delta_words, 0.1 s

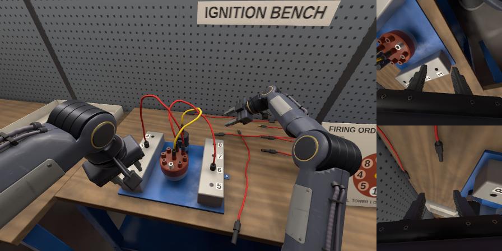R 192 430 628, -61 71 36, -11 38 -92, 54. L -161 357 258, -1 95 30, -74 20 -64, 47. Base. Camera 1433, 0 60 80, 100 0 0

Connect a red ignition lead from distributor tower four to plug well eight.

R right 7 down 25 away 23 tipnear 7 cw 5 tipleft 4 L left 2 up 1 near 1 cw 6 tipleft 5 B500500500
